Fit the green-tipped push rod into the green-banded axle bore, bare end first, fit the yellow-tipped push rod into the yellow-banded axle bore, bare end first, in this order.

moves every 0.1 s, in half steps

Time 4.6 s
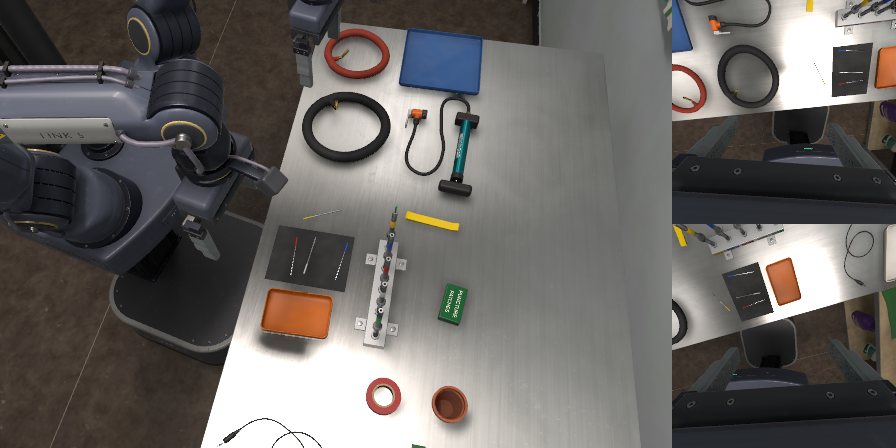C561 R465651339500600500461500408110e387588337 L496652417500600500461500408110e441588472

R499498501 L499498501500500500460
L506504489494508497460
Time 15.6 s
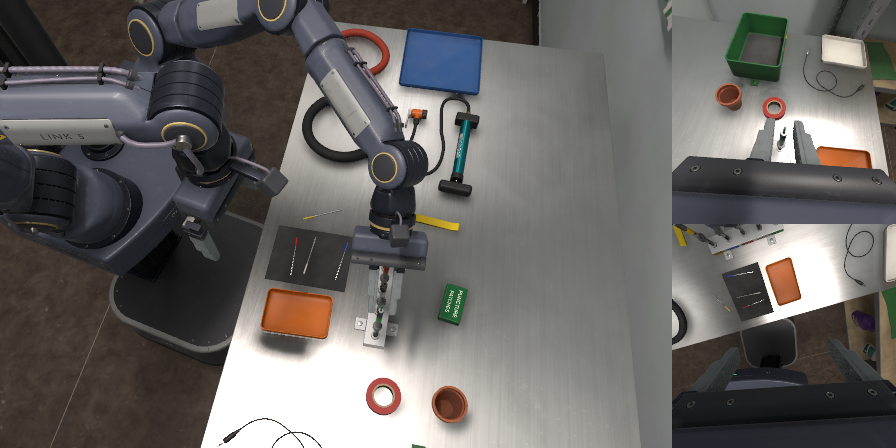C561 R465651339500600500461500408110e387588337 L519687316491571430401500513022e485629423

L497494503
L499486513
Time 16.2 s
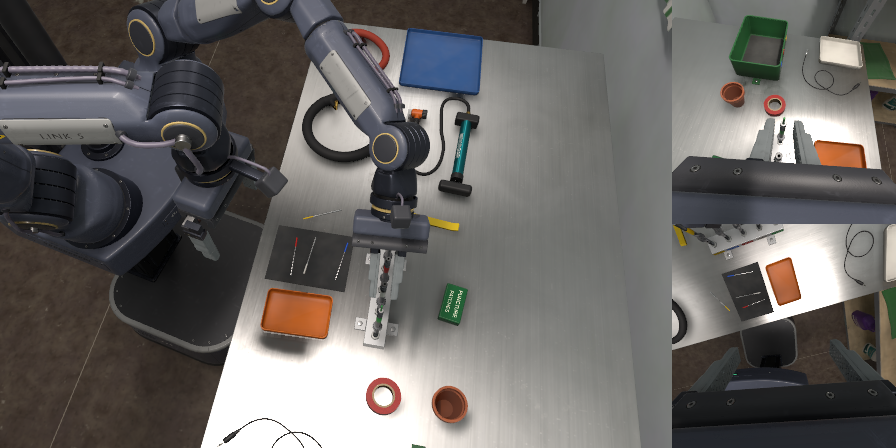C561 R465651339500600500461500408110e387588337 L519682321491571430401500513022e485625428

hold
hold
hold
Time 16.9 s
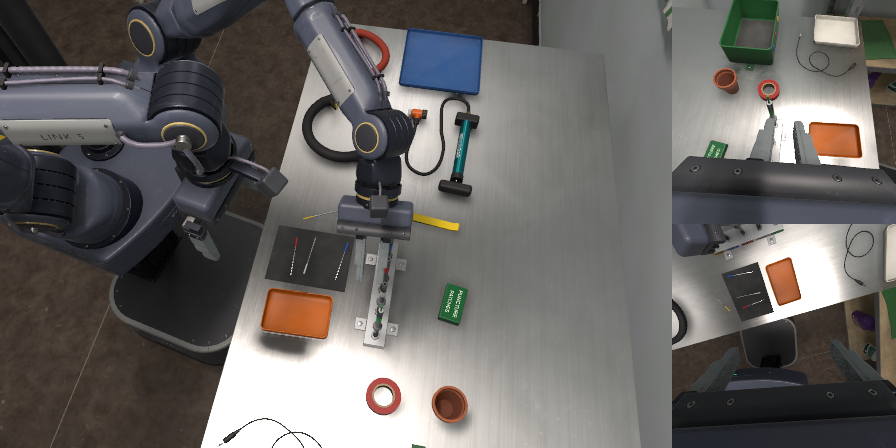C561 R465651339500600500461500408110e387588337 L513685330493577437402506518019e481617434

L434534596530524482500
L437540599533530482500
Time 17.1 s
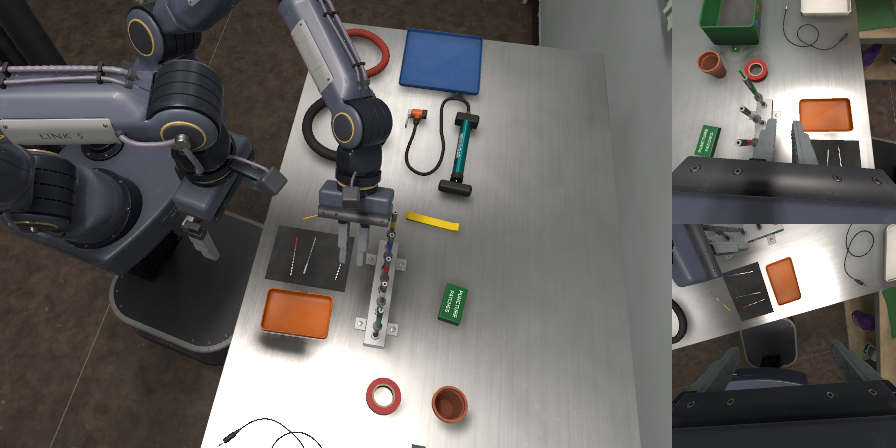C561 R465651339500600500461500408110e387588337 L506688340494584446404510527018e478611438

L443544596533536482500
L449544590531542483500
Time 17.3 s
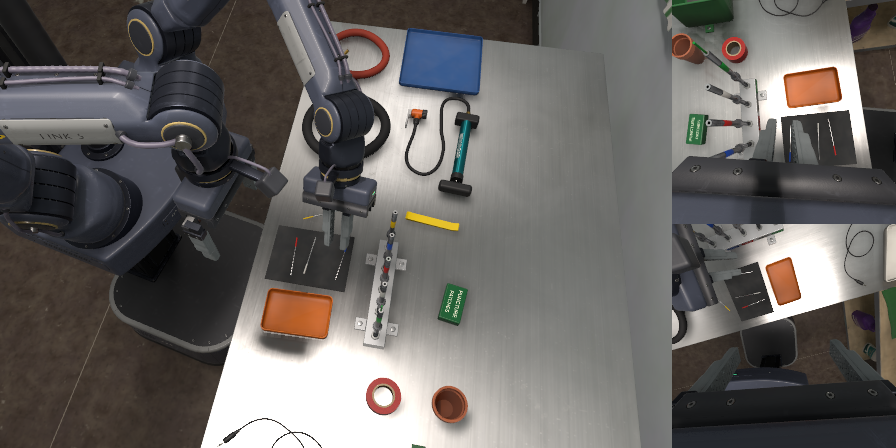C561 R465651339500600500461500408110e387588337 L500693350494590456409513540018e475607441

L456546583528546486500
L464544575527546487500
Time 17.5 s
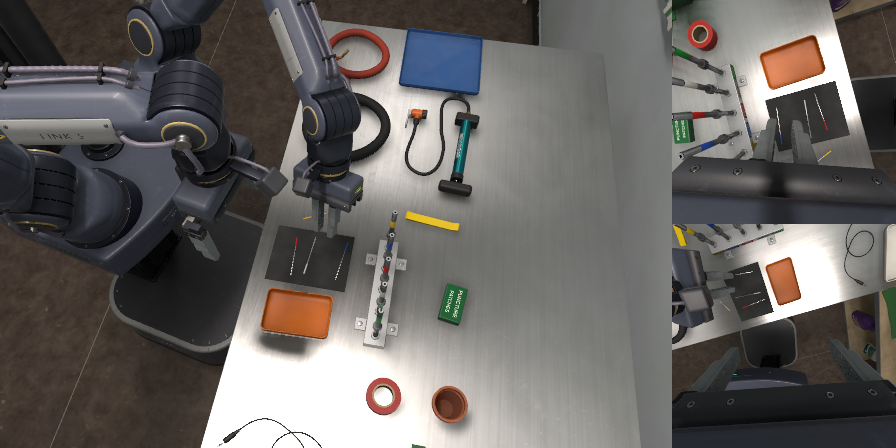C561 R465651339500600500461500408110e387588337 L495697359492594467418513555018e473606442

L470544569524546487500
L473546566524550487500
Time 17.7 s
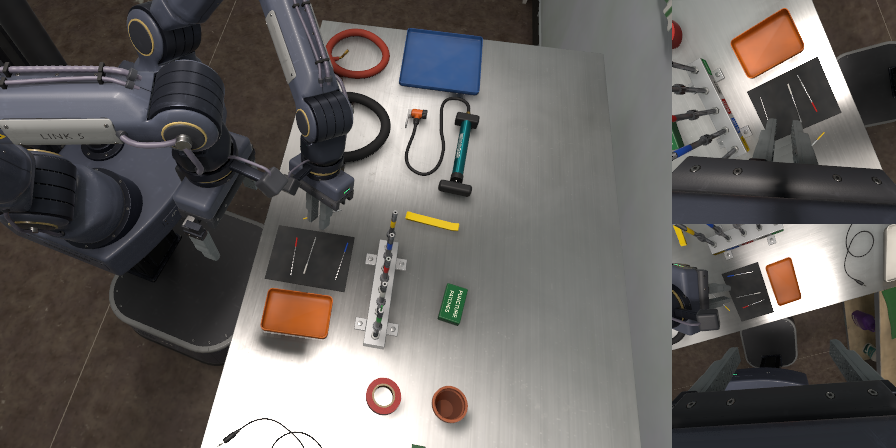C561 R465651339500600500461500408110e387588337 L492702366492597476428511569018e473605443

L476546564521550487500
L477546559520550489500
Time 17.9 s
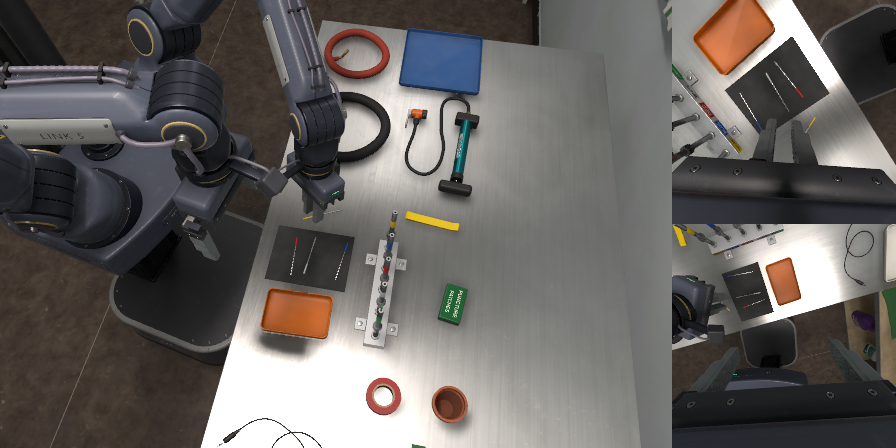C561 R465651339500600500461500408110e387588337 L490707372493599485443508582018e473606443

L480548556518548487500
L484554552516546487500
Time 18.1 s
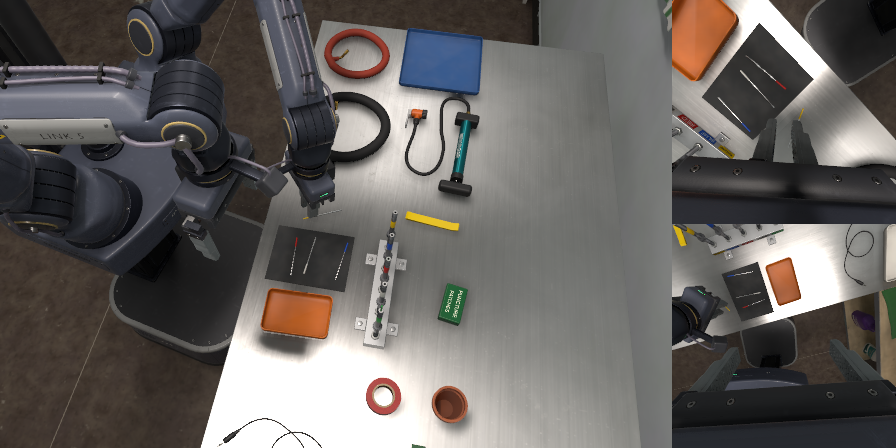C561 R465651339500600500461500408110e387588337 L488712378495600493458504591018e474606442

L488556540513536490500
L491552525509522494500
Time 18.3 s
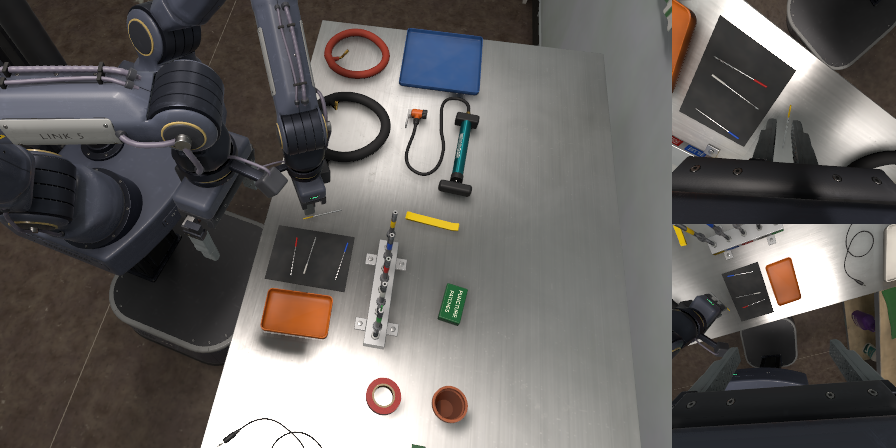C561 R465651339500600500461500408110e387588337 L487718382499600498472501596018e474607440

L494532511503510497500
hold
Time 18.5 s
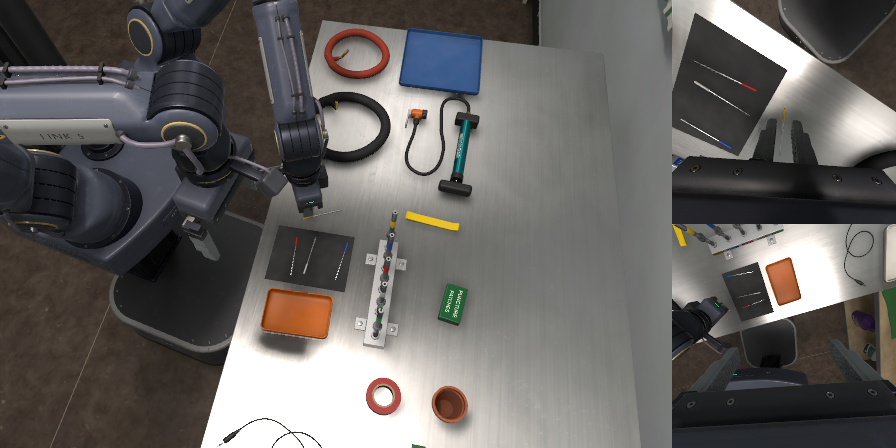C561 R465651339500600500461500408110e387588337 L486722384500600500476500597018e475609438

hold
hold
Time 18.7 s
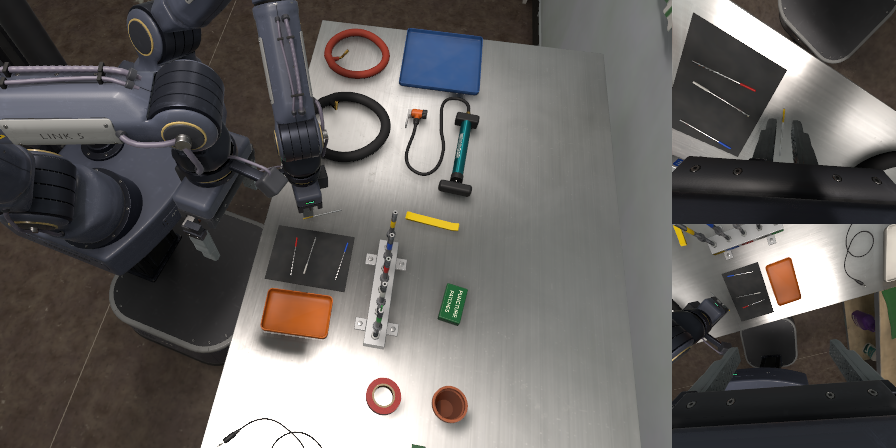C561 R465651339500600500461500408110e387588337 L486723384500600500476500597018e475609438

L499514501
L499530501
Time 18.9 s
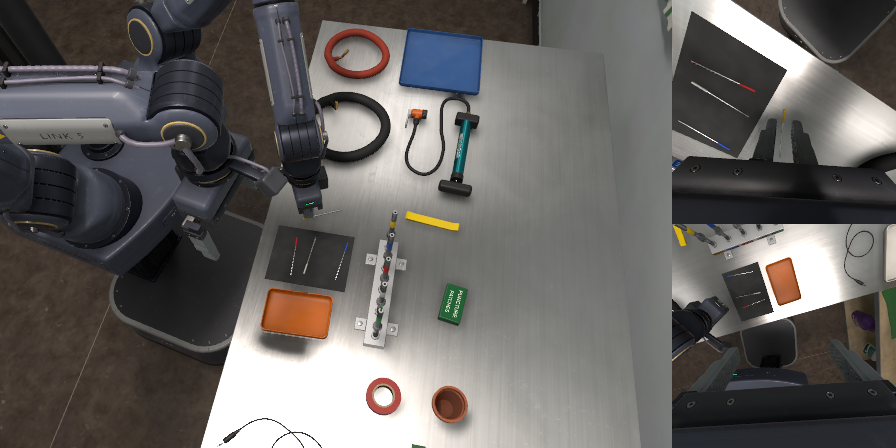C561 R465651339500600500461500408110e387588337 L486724384500600500476500597018e476609438

L499538501
R499498501 L499534501
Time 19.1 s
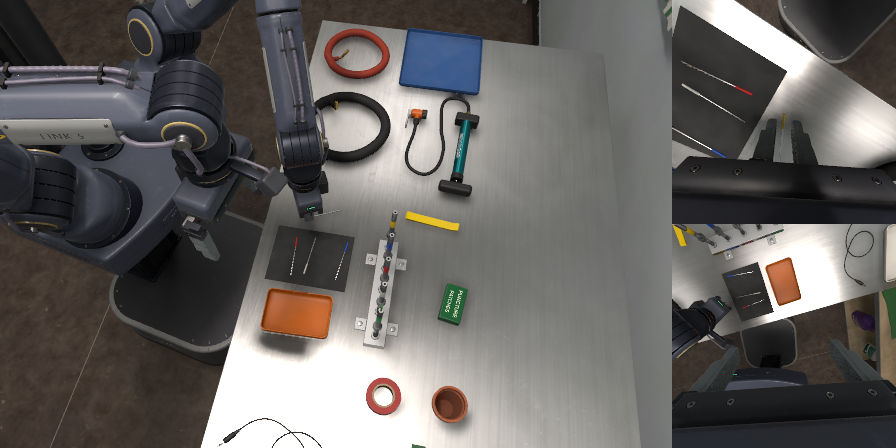C561 R465651339500600500461500408110e387588337 L486728384500600500476500597018e477611436

L499526501
L499518501
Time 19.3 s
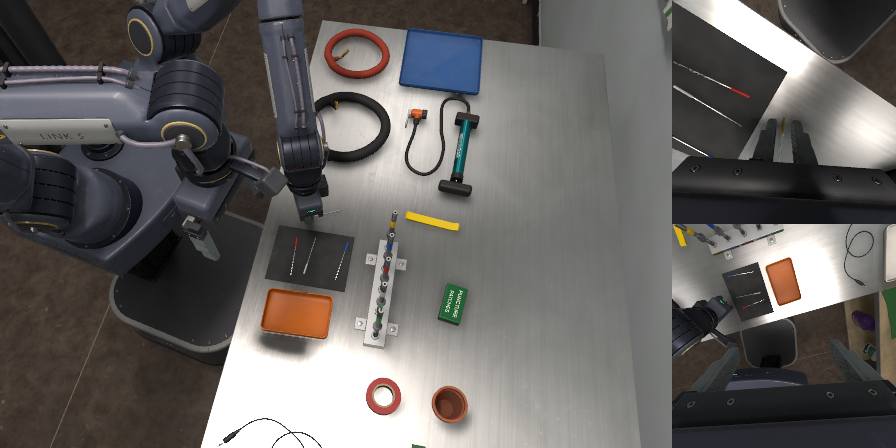C561 R465651339500600500461500408110e387588337 L486731384500600500476500597018e478613435

hold
hold
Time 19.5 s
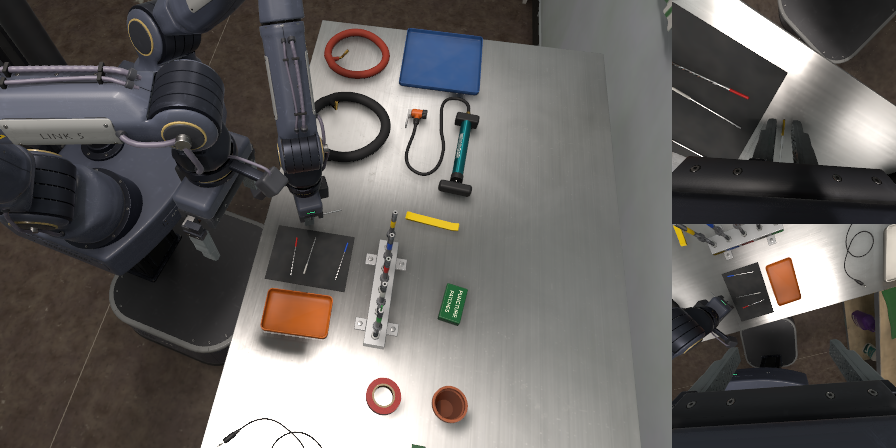C561 R465651339500600500461500408110e387588337 L486732384500600500476500597018e478613434

L499500501
L499500501501500499482
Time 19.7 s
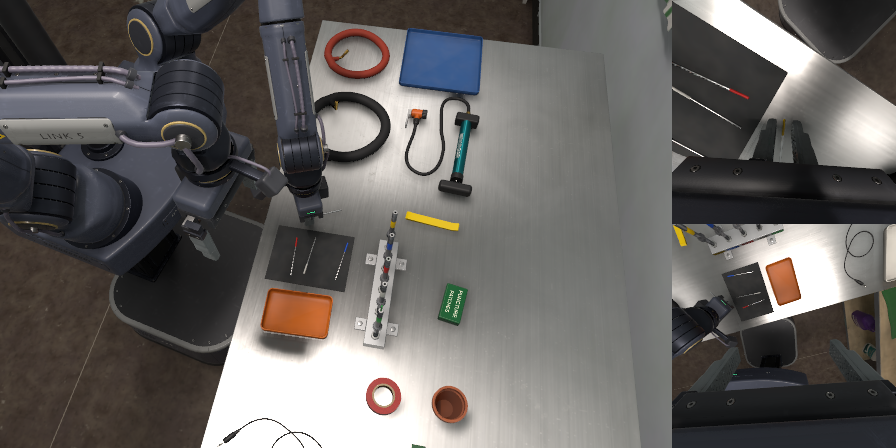C561 R465651339500600500461500408110e387588337 L486732384500600500476500597018e478613434

hold
hold
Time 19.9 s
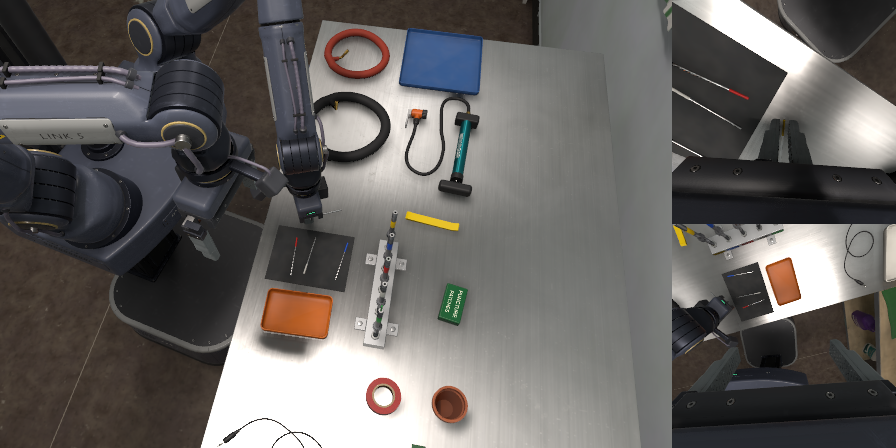C561 R465651339500600500461500408110e387588337 L486732384500600500476500597003e478613433

hold
hold
hold
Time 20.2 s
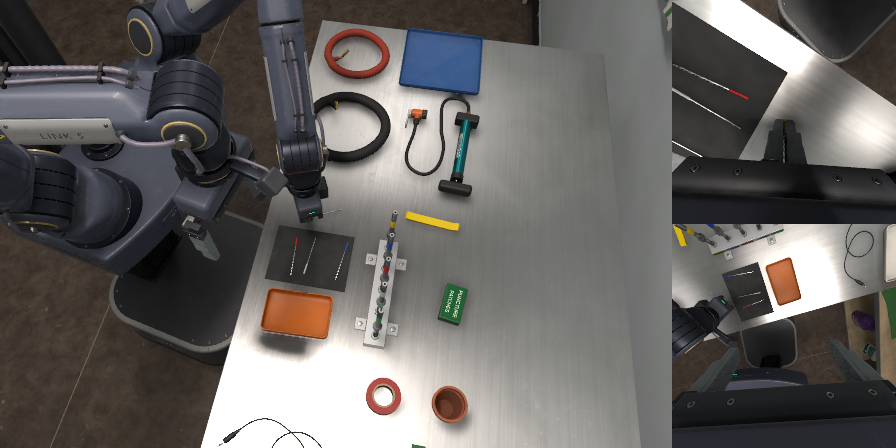C561 R465651339500600500461500408110e387588337 L486732384500600500476500597002e478613433

hold
hold
L500470500497500503500
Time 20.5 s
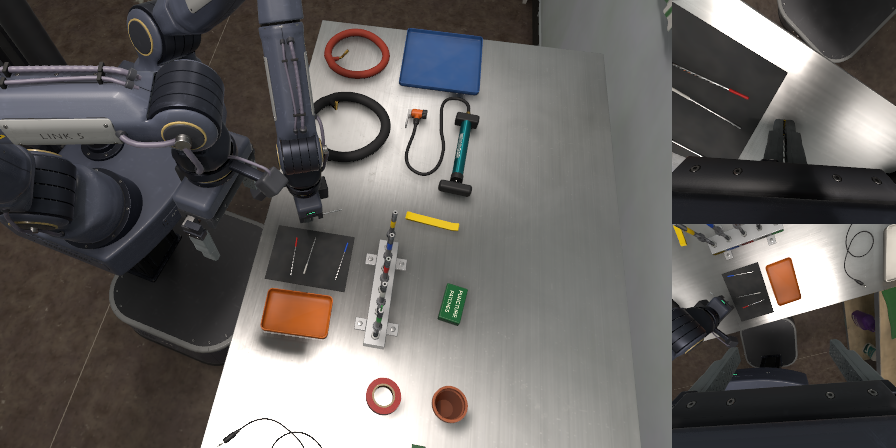C561 R465651339500600500461500408110e387588337 L486732384500600500476500597002e478613433

L503440497493496507500
L517418489481488521500
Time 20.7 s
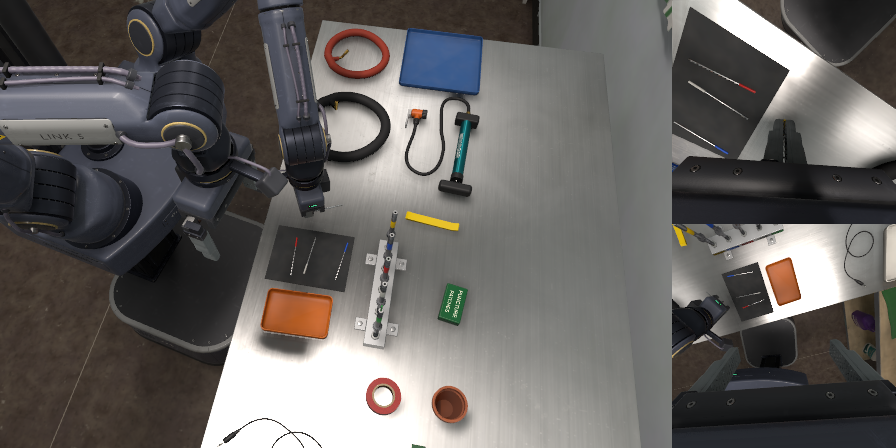C561 R465651339500600500461500408110e387588337 L487724383496600497474502596002e477611438

L530416479470478535500
L543418475462474544500
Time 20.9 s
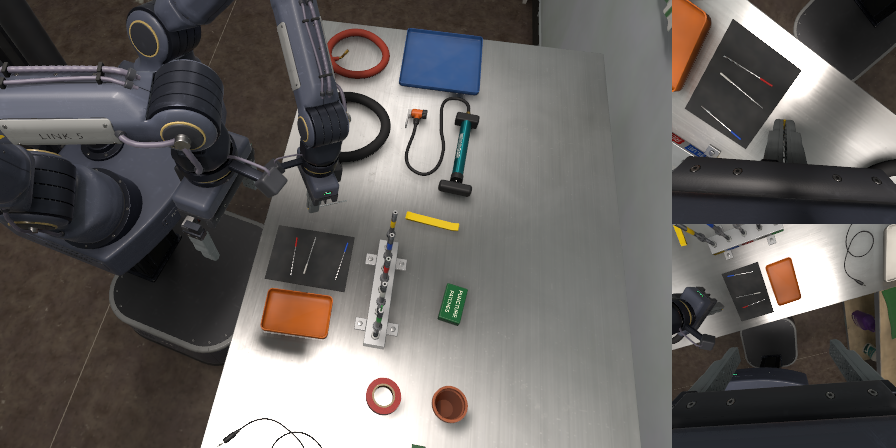C561 R465651339500600500461500408110e387588337 L491715381484597484465509593002e480611447

L547418471457472548500
L548418469456470549500
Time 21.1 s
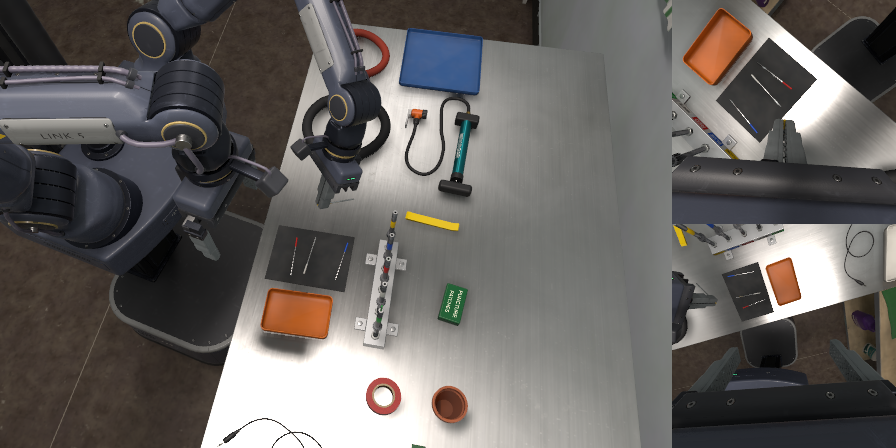C561 R465651339500600500461500408110e387588337 L496707377470590468453516587002e484615457

L550416468456470549500
L553414468456470549500
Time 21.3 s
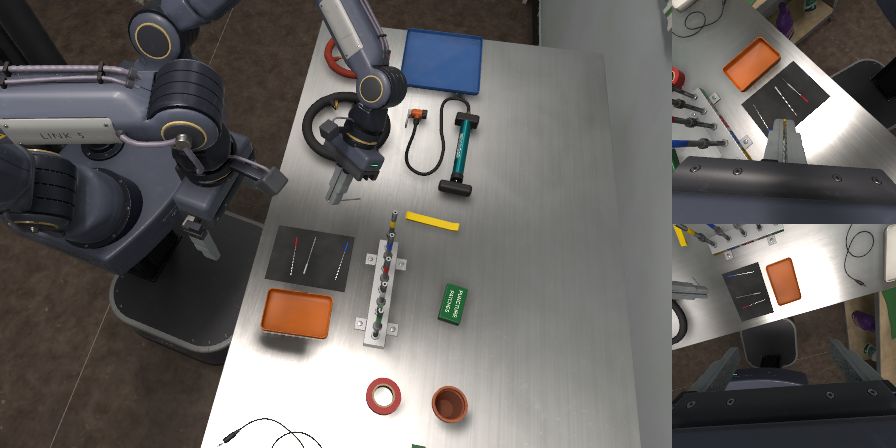C561 R465651339500600500461500408110e387588337 L500701375463581455444519581002e487620463

L554412469454470551500
L555412471454470551500
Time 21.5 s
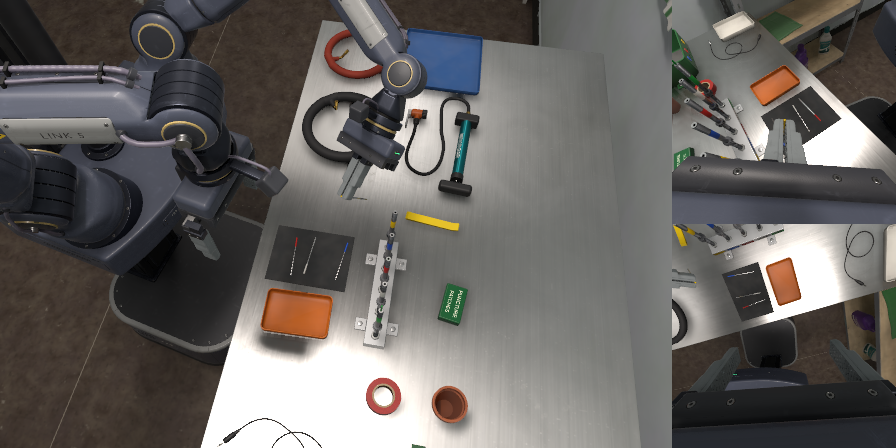C561 R465651339500600500461500408110e387588337 L507690371454562436430520569002e490626468

L558410471454470551500
L560410472454470551500
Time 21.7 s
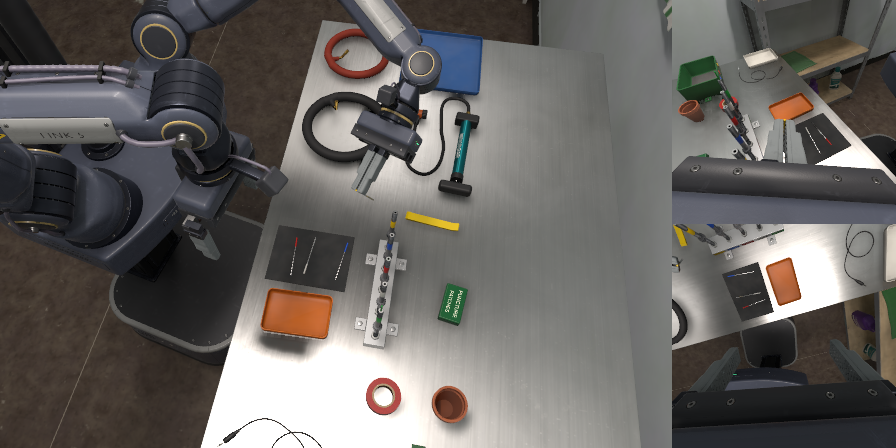C561 R465651339500600500461500408110e387588337 L513680368452542423420516558002e493632472

L561412473457468551500
L562422475459470549500
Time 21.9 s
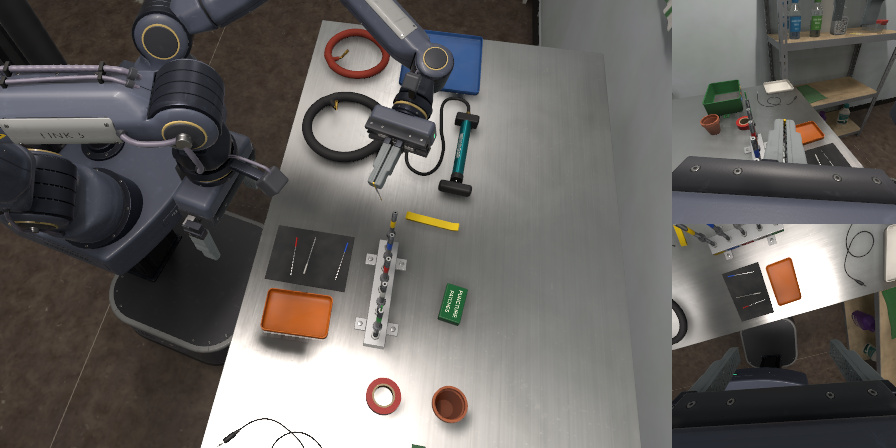C561 R465651339500600500461500408110e387588337 L519671366456522413412509547002e495638474

L558438476462474544500
L543478480474482528500
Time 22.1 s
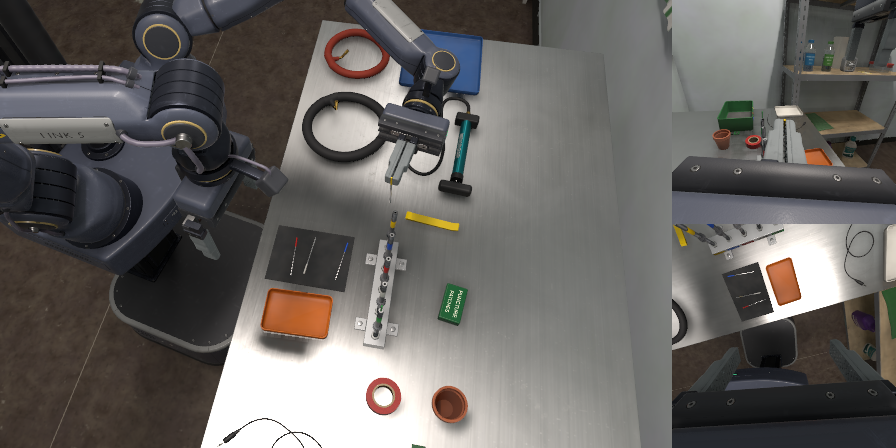C561 R465651339500600500461500408110e387588337 L524667364460508409409504541002e497644475

L524512487487490513500
L510520493
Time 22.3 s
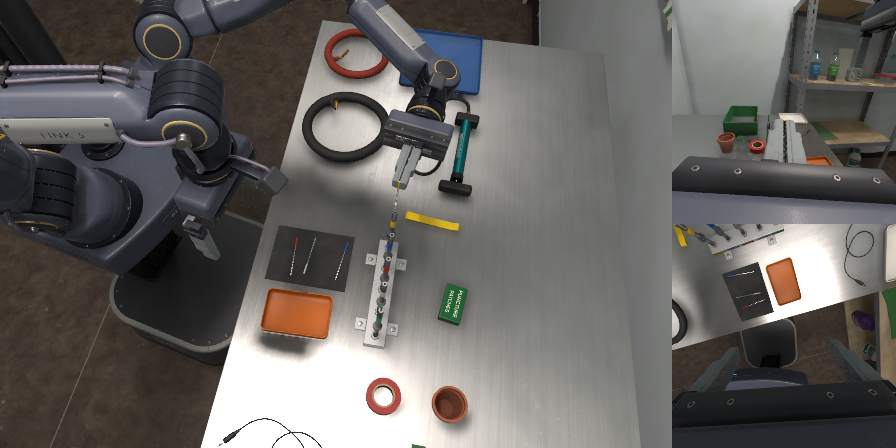C561 R465651339500600500461500408110e387588337 L528668362463500407407500537002e499649474

L501510499
L497502500
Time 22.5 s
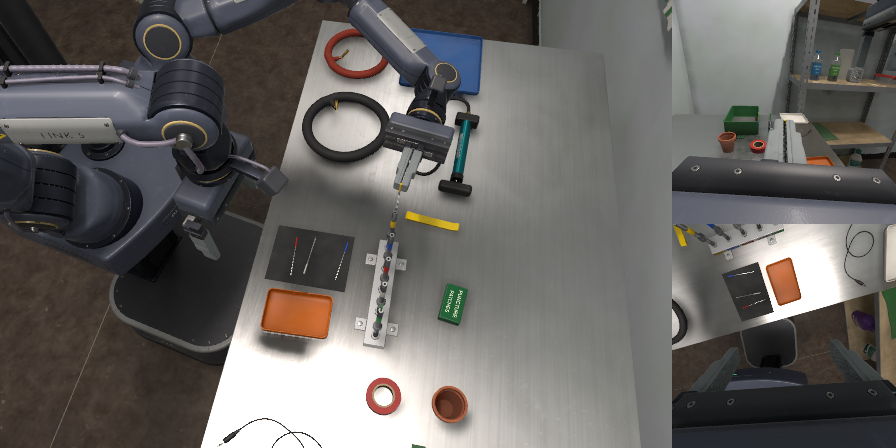C561 R465651339500600500461500408110e387588337 L528669362464500407407500536002e499650474

hold
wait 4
L499500499
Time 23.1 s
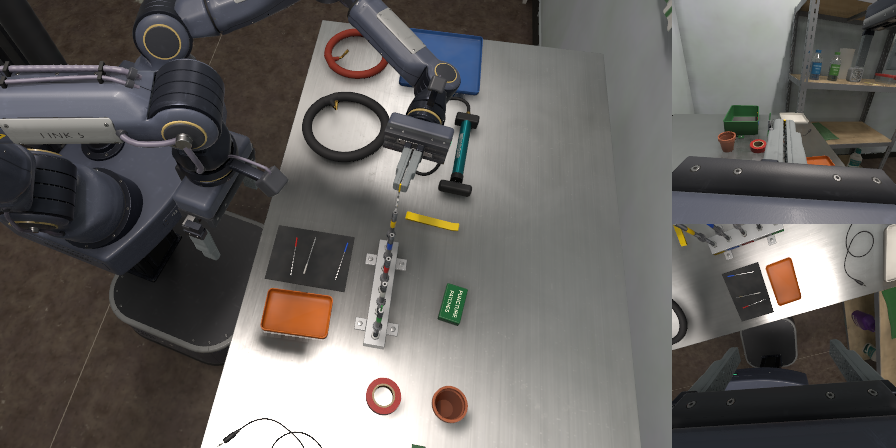C561 R465651339500600500461500408110e387588337 L528669362464500407407500536002e499650474

hold
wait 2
L496500501
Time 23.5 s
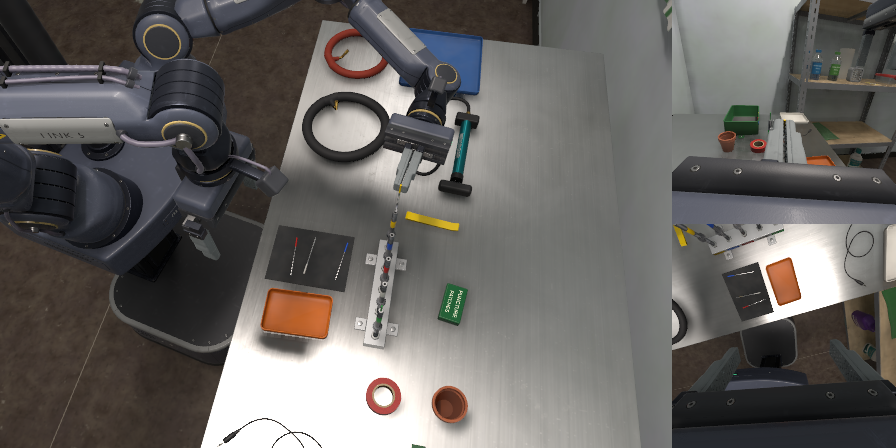C561 R465651339500600500461500408110e387588337 L528669362464500407407501536002e499650474

L496502501
L497502500
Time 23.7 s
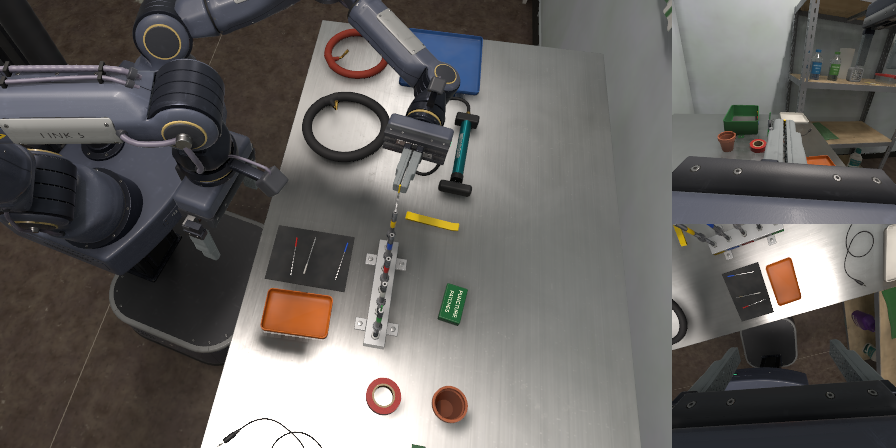C561 R465651339500600500461500408110e387588337 L528670362464500407407501536002e499650474

L497502500
L497502500
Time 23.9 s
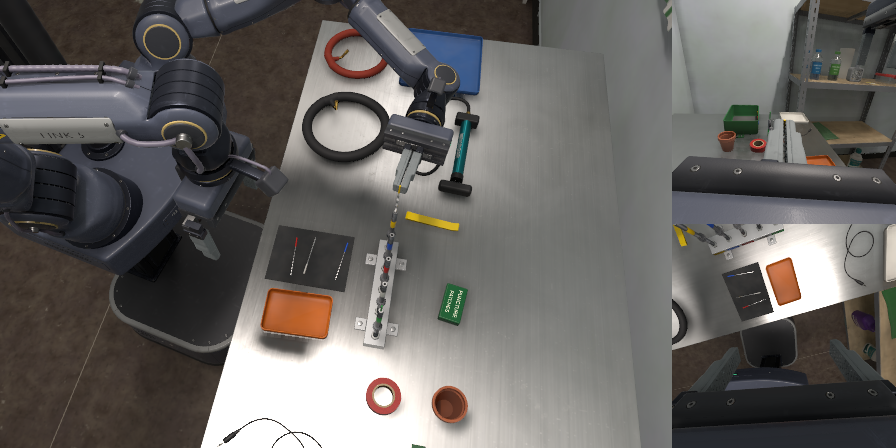C561 R465651339500600500461500408110e387588337 L528670362464500407407501536002e499651474

L497502500
L497502500
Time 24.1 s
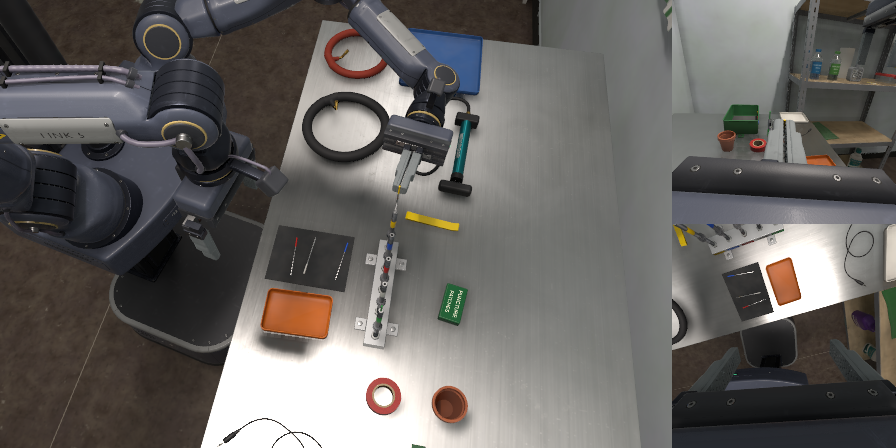C561 R465651339500600500461500408110e387588337 L528670362464500407407501536002e499651474

L497504500
hold
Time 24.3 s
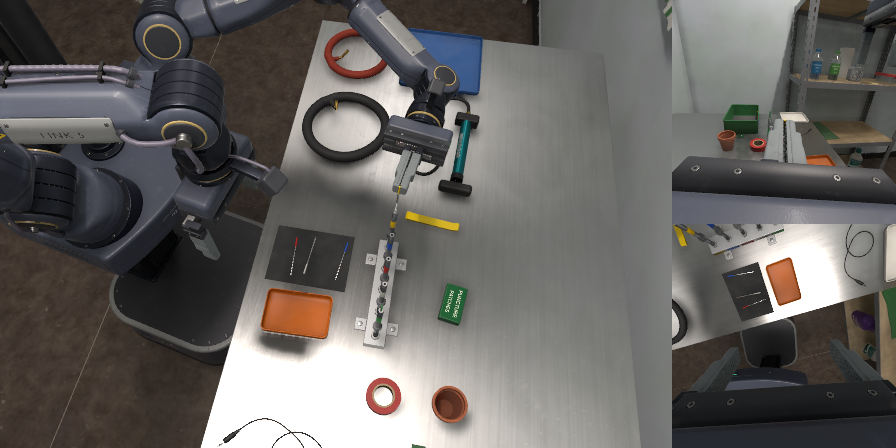C561 R465651339500600500461500408110e387588337 L528671362464500407407501536002e499651474

hold
hold
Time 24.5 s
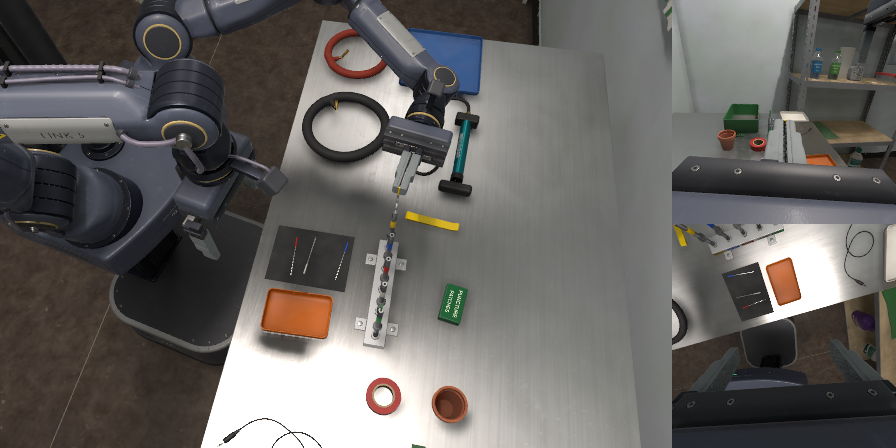C561 R465651339500600500461500408110e387588337 L528671362464501407407501536002e499651474

hold
L497516500
L497534500
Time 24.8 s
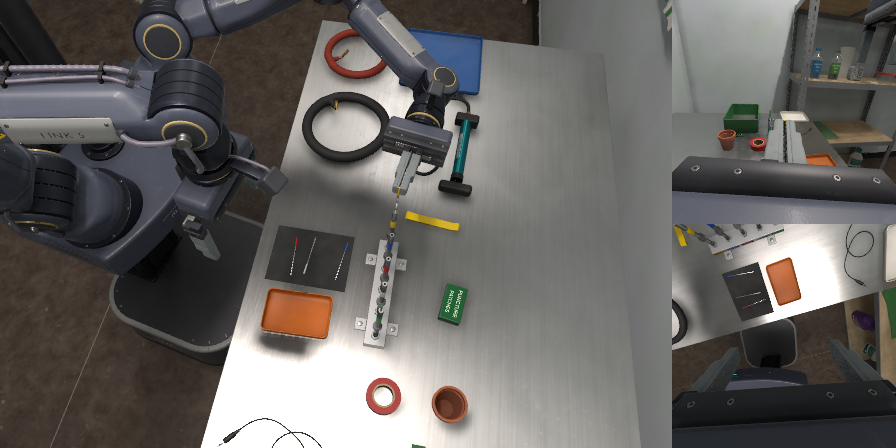C561 R465651339500600500461500408110e387588337 L528672362464501407407501536002e499652474

L499546501
L499544501
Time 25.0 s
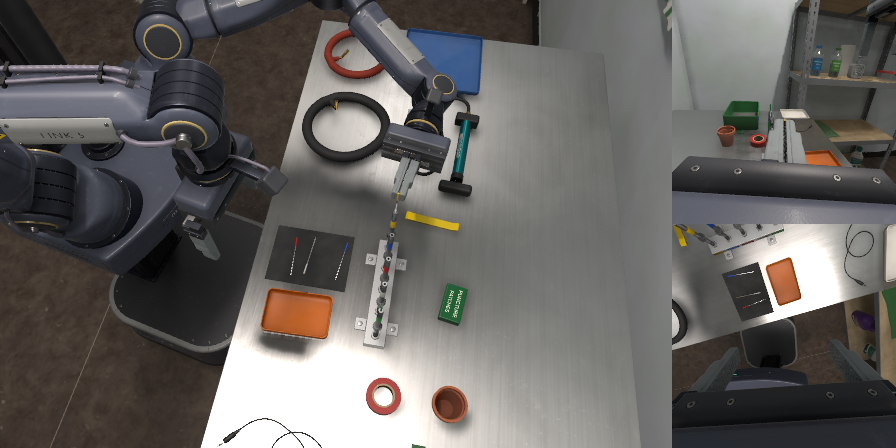C561 R465651339500600500461500408110e387588337 L528677362464500407407501536002e500655474

L497544500
L497542500
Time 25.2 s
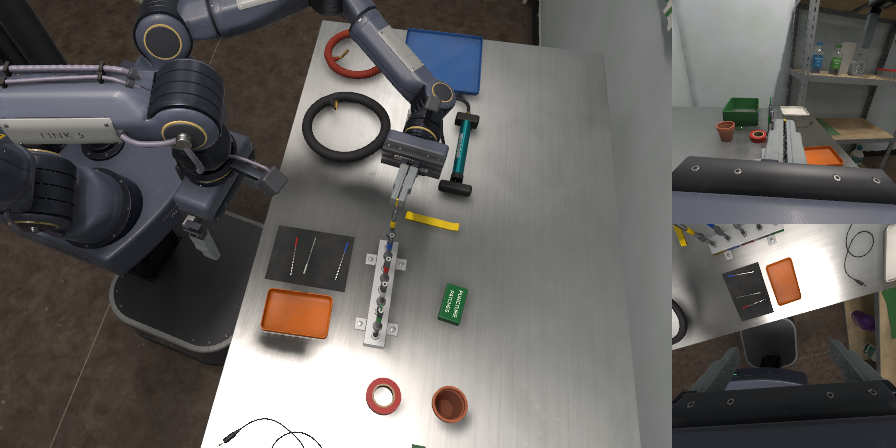C561 R465651339500600500461500408110e387588337 L528682362464500407407500536002e500658473

L497532500
L497520500
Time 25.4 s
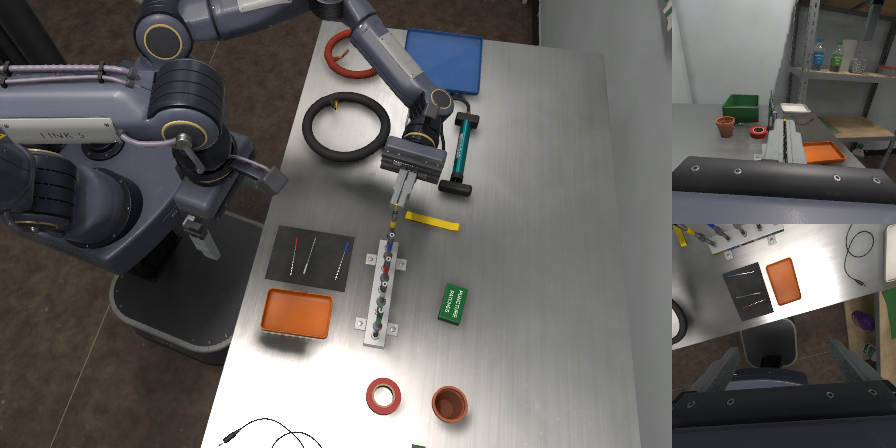C561 R465651339500600500461500408110e387588337 L528686362464500407407500536002e501660473

hold
hold
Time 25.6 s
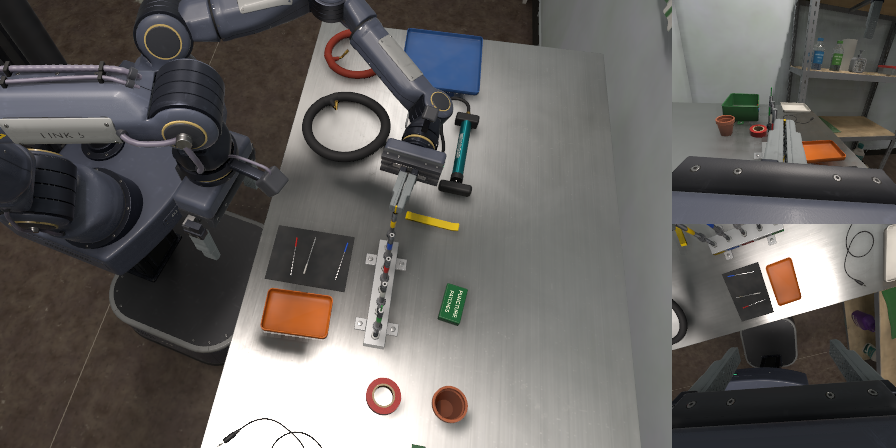C561 R465651339500600500461500408110e387588337 L528687362464500407407501536002e501661473

L497500500
hold
L497500500501500501520
hold
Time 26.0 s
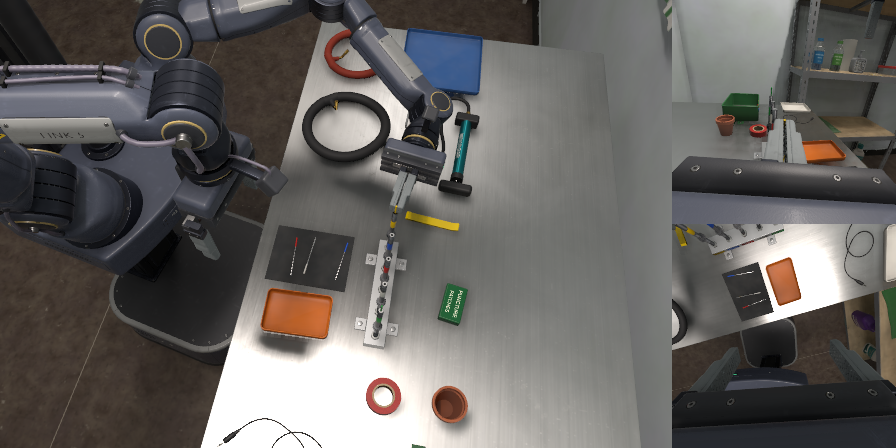C561 R465651339500600500461500408110e387588337 L528687362464500407407500536002e501661473

hold
hold
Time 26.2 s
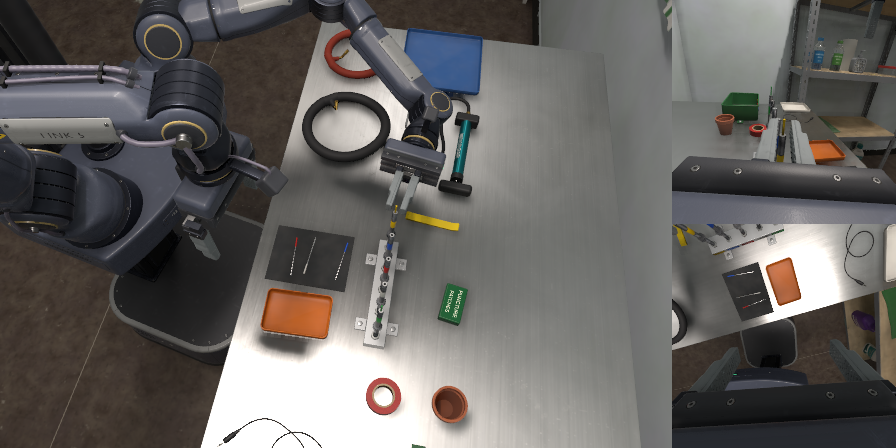C561 R465651339500600500461500408110e387588337 L528687362464500407407500536021e501661473

hold
hold
L497496503
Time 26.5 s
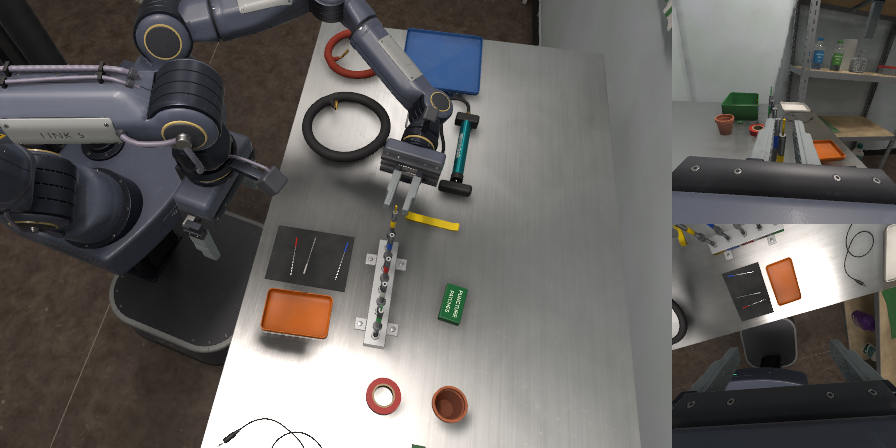C561 R465651339500600500461500408110e387588337 L528687362464500407407500536022e501661473

L503486514
L508472526
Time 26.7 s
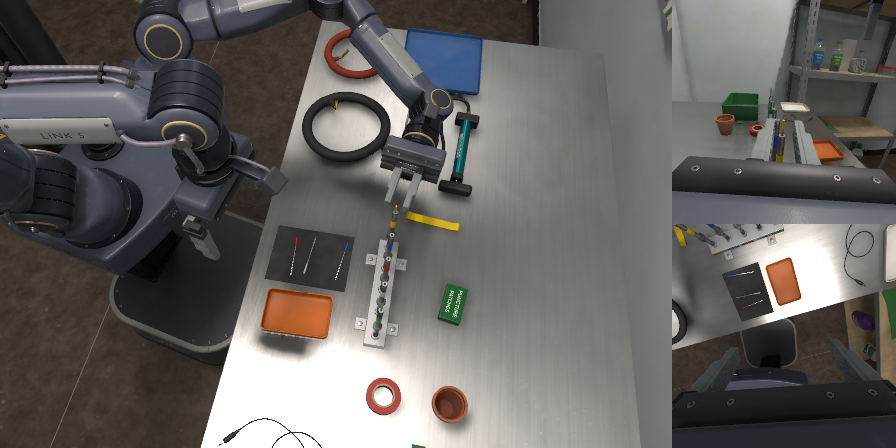C561 R465651339500600500461500408110e387588337 L528685364464500407407500536022e501660474

L511452531
L510440530
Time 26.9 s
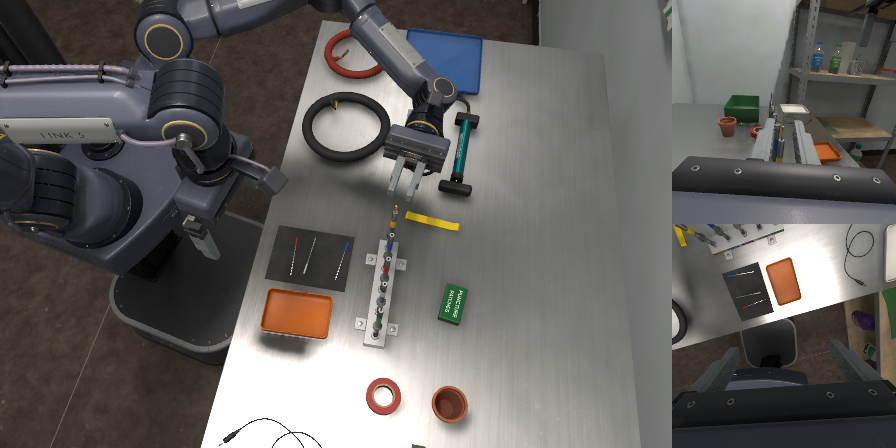C561 R465651339500600500461500408110e387588337 L530680367464500407407500536022e500657476

L508442526
L504458518
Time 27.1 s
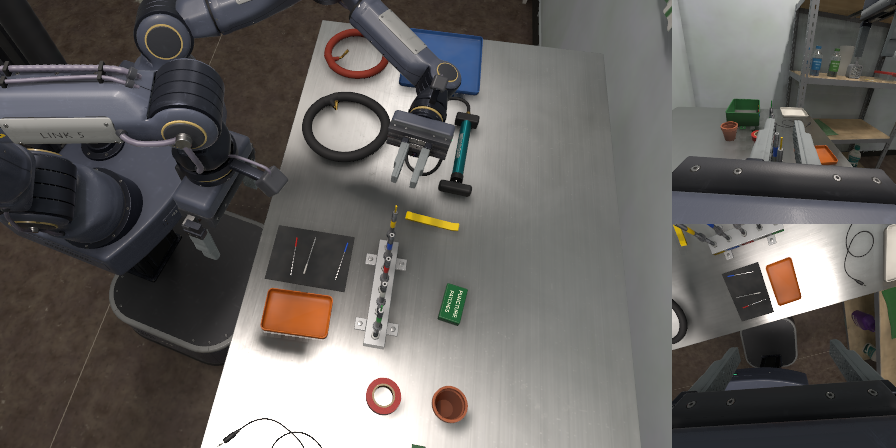C561 R465651339500600500461500408110e387588337 L531675369464501407407500536022e499654478

L501478510
hold
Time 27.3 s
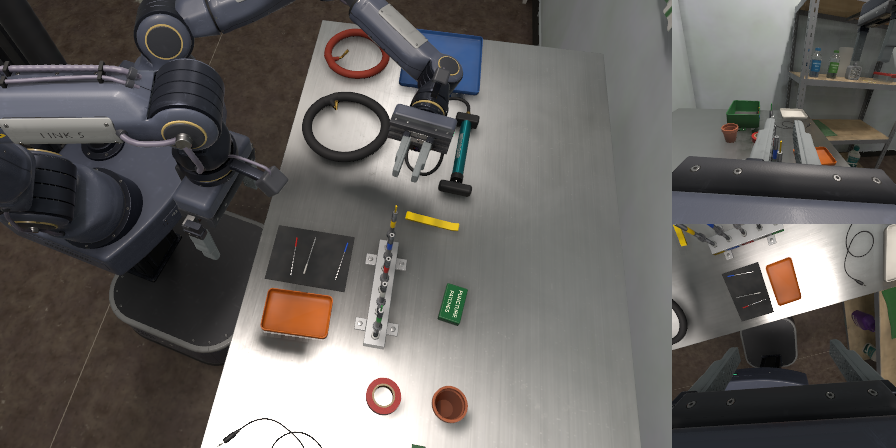C561 R465651339500600500461500408110e387588337 L531673370464501407407500536022e498652478

hold
hold
